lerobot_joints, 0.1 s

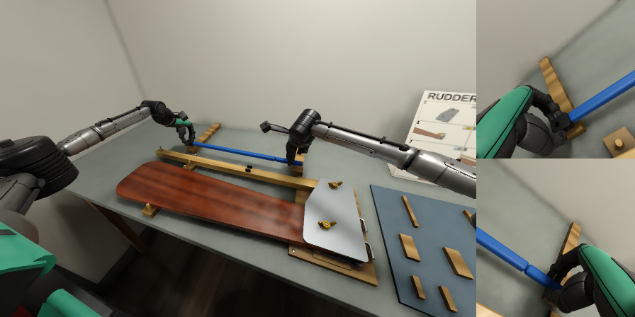R joints 93 12 -90 70 53 -69 65, 638 27 60, -1 0 -100, 100 1 -1, 11, tips 16 32 124, 24 58 125, 6 58 125, -10 42 57, -22 41 51. L joints 85 62 -79 61 85 -51 -1, 641 482 60, 0 0 -100, -100 0 0, 19, tips 15 -30 124, 23 -63 126, 6 -64 125, -10 -42 56, -22 -42 51. Torso joints 240. Base. Head 21 31. Camera 142 32 444, 72 30 -62, 35 -94 -5
{"right_j1.pos": 92.9, "right_j2.pos": 12.0, "right_j3.pos": -90.4, "right_j4.pos": 70.5, "right_j5.pos": 53.3, "right_j6.pos": -69.3, "right_j7.pos": 65.1, "right_grip.pos": 11, "right_thumb_x.pos": 15.5, "right_thumb_y.pos": 32.3, "right_thumb_z.pos": 124.2, "right_index_x.pos": 24.0, "right_index_y.pos": 58.2, "right_index_z.pos": 125.3, "right_middle_x.pos": 6.5, "right_middle_y.pos": 57.9, "right_middle_z.pos": 125.3, "right_ring_x.pos": -9.8, "right_ring_y.pos": 41.6, "right_ring_z.pos": 56.7, "right_little_x.pos": -21.8, "right_little_y.pos": 41.4, "right_little_z.pos": 50.9, "left_j1.pos": 85.5, "left_j2.pos": 61.6, "left_j3.pos": -78.7, "left_j4.pos": 61.4, "left_j5.pos": 85.5, "left_j6.pos": -51.0, "left_j7.pos": -1.1, "left_grip.pos": 19, "left_thumb_x.pos": 15.5, "left_thumb_y.pos": -30.0, "left_thumb_z.pos": 124.0, "left_index_x.pos": 23.3, "left_index_y.pos": -63.5, "left_index_z.pos": 125.6, "left_middle_x.pos": 6.1, "left_middle_y.pos": -63.6, "left_middle_z.pos": 125.1, "left_ring_x.pos": -9.8, "left_ring_y.pos": -42.2, "left_ring_z.pos": 56.1, "left_little_x.pos": -21.8, "left_little_y.pos": -41.6, "left_little_z.pos": 51.1, "t1.pos": 239.8, "forward.pos": 0.0, "left.pos": 0.0, "turn_left.pos": 0.0, "pan.pos": 20.7, "tilt.pos": 31.4}

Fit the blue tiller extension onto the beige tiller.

{"right_j1.pos": 94.4, "right_j2.pos": 11.5, "right_j3.pos": -89.2, "right_j4.pos": 70.8, "right_j5.pos": 54.3, "right_j6.pos": -71.5, "right_j7.pos": 64.5, "right_grip.pos": 0, "right_thumb_x.pos": 17.2, "right_thumb_y.pos": 52.8, "right_thumb_z.pos": 117.0, "right_index_x.pos": 22.2, "right_index_y.pos": 48.6, "right_index_z.pos": 122.0, "right_middle_x.pos": 5.6, "right_middle_y.pos": 47.1, "right_middle_z.pos": 120.3, "right_ring_x.pos": -10.6, "right_ring_y.pos": 42.3, "right_ring_z.pos": 56.0, "right_little_x.pos": -21.4, "right_little_y.pos": 41.5, "right_little_z.pos": 50.8, "left_j1.pos": 87.2, "left_j2.pos": 62.2, "left_j3.pos": -77.5, "left_j4.pos": 61.2, "left_j5.pos": 85.6, "left_j6.pos": -53.7, "left_j7.pos": -2.1, "left_grip.pos": 4, "left_thumb_x.pos": 17.4, "left_thumb_y.pos": -49.8, "left_thumb_z.pos": 117.6, "left_index_x.pos": 21.7, "left_index_y.pos": -52.1, "left_index_z.pos": 122.2, "left_middle_x.pos": 5.6, "left_middle_y.pos": -53.3, "left_middle_z.pos": 121.1, "left_ring_x.pos": -10.6, "left_ring_y.pos": -43.6, "left_ring_z.pos": 55.5, "left_little_x.pos": -21.2, "left_little_y.pos": -40.8, "left_little_z.pos": 51.9, "t1.pos": 239.9, "forward.pos": -0.1, "left.pos": -0.1, "turn_left.pos": 0.0, "pan.pos": 20.6, "tilt.pos": 31.4}
